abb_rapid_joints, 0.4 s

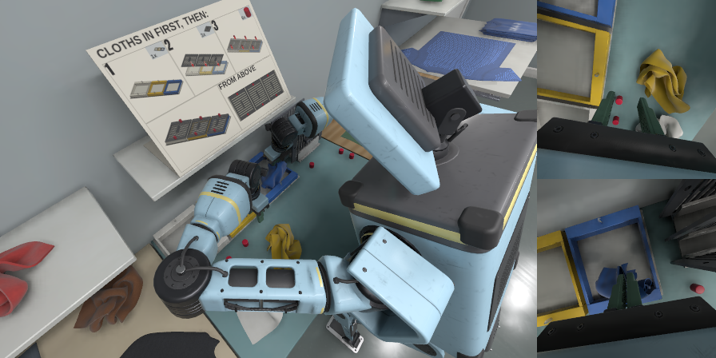R joints 112 13 -93 86 69 -82 78, 574 -16 110, 34 -2 -94, -4 -100 0, 4. L joints 125 50 -103 118 94 -82 -23, 438 220 132, -1 0 -100, -100 0 1, 40. Torso joints 429. Base. Camera 61 455 821, 50 -42 -76, -72 -69 -9
T_ROB_R: MoveAbsJ [112.1,13.0,-93.3,86.3,68.8,-81.7,77.5], vmax, fine, tool0;
T_ROB_R: g_MoveTo 3.8;
T_ROB_L: MoveAbsJ [125.0,49.8,-103.5,117.5,94.2,-82.5,-23.2], vmax, fine, tool0;
T_ROB_L: g_MoveTo 40.5;
Set_torso [428.6];
Set_base [0.0,0.0,0.0];

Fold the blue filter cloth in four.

T_ROB_R: MoveAbsJ [115.9,15.4,-92.8,99.1,69.3,-85.7,85.0], vmax, fine, tool0;
T_ROB_R: g_MoveTo 2.2;
T_ROB_L: MoveAbsJ [125.3,49.9,-103.3,117.6,94.3,-82.7,-23.1], vmax, fine, tool0;
Set_torso [427.4];
Set_base [-0.1,-0.1,0.0];
